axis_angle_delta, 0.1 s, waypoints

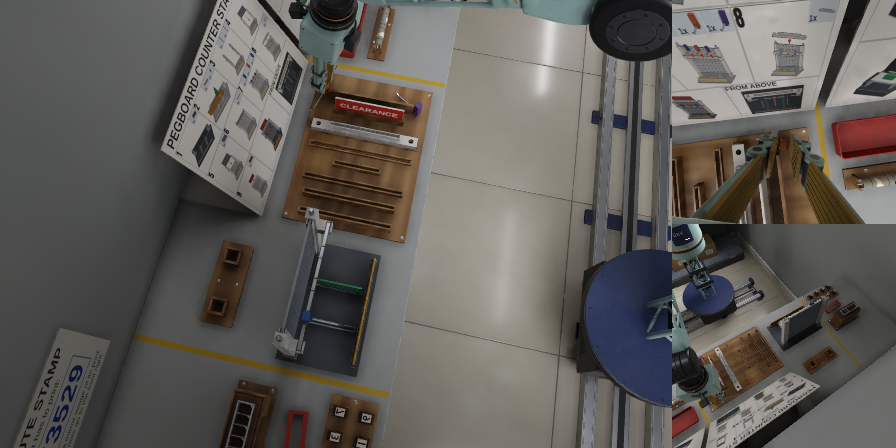R 1141 -242 54, 12 -3 -99, -27 -96 0, 23. Camera 958 441 1096, 7 -31 -95, -98 -22 0

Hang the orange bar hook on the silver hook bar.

rotation: 0.04 0.20 0.98 0.9; gripper: 0.0
